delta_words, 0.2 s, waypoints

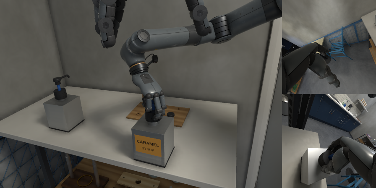R 21 341 643, -2 100 1, 48 2 -88, 50, tips 16 9 124, 26 75 125, 6 75 125, -13 41 67. L 18 31 275, 0 100 0, 99 0 12, 96, tips 17 13 122, 29 -106 123, 6 -107 125, -18 -107 121. Base. Camera 1322, -3 39 92, 100 6 0

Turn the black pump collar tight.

R away 1 cw 26 close 16t501516499i500494499m500494498r500500497 L down 1 B500500499
